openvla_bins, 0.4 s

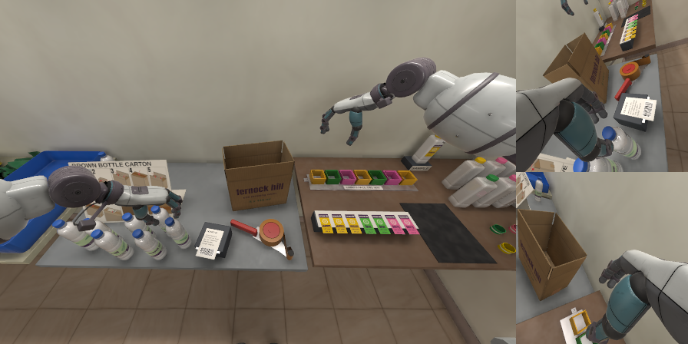R 302 -143 654, 1 69 72, -63 -56 54, 85, tips 21 5 153, 34 110 155, 9 111 155. L -322 154 595, 0 70 71, -83 40 -39, 44, tips 22 -26 153, 34 -90 155, 9 -91 155. Base. Head 0 46. Camera 1532, 0 -70 -72

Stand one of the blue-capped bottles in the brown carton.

128 128 128 128 128 128 183 128 128 128 128 128 128 128 128 128 127 141 139 128 128 128 58 128 122 128 128 135 128 127 136 128 128 128 128 128 128
